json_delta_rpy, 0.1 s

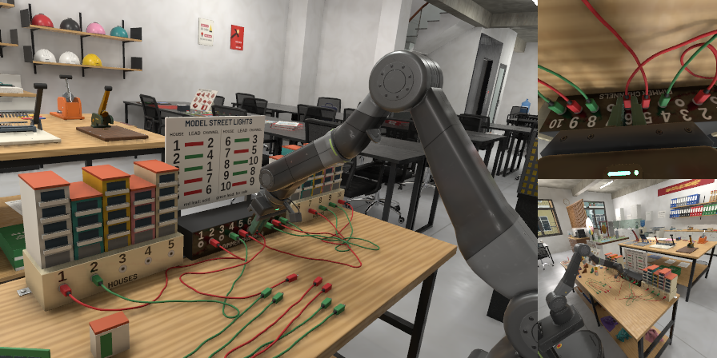R 739 -36 52, 50 0 -87, 0 100 0, 12. Base. Camera 50 663 466, 66 -71 -26, -71 -70 8

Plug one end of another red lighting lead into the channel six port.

{"arm": {"position": {"x": 1.3, "y": 0.1, "z": 0.1}, "grip": 0.00}}
